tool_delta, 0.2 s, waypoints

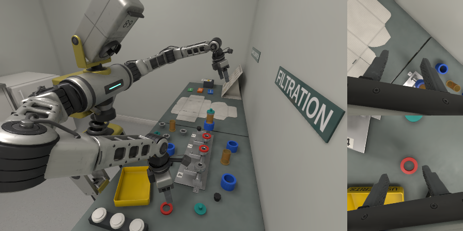R -18 500 384, 15 99 4, 26 0 -97, 62. L 311 257 979, 41 91 8, 20 0 -98, 60. Base. Camera 594, 1 46 89, 100 -1 0

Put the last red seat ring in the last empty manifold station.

R489507543494502533500 L502499509501501500500 B500500500
